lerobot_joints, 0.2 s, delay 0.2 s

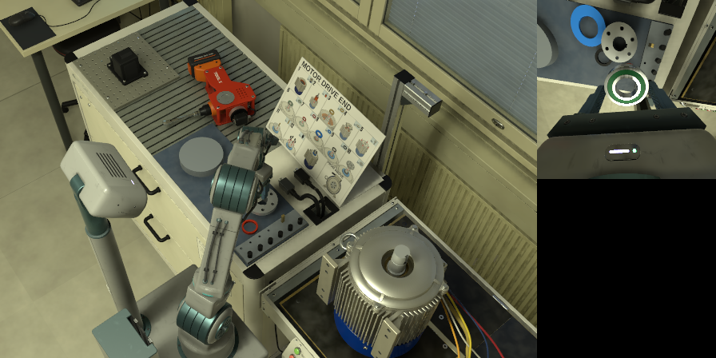R joints -17 20 23 110 -10 51 31, 426 271 201, 0 0 -100, 24 -97 0, 79. Torso joints 597. Base. Camera -273 -620 1798, 38 45 -81, 78 -63 2
{"j1.pos": -17.3, "j2.pos": 20.1, "j3.pos": 23.1, "j4.pos": 110.2, "j5.pos": -9.7, "j6.pos": 51.5, "j7.pos": 31.0, "grip.pos": 72, "t1.pos": 597.3, "forward.pos": 0.0, "left.pos": 0.0, "turn_left.pos": 0.0}

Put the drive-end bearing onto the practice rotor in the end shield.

{"j1.pos": -7.5, "j2.pos": 12.3, "j3.pos": 21.2, "j4.pos": 108.0, "j5.pos": -5.5, "j6.pos": 60.9, "j7.pos": 17.2, "grip.pos": 63, "t1.pos": 597.5, "forward.pos": -0.1, "left.pos": 0.0, "turn_left.pos": 0.0}
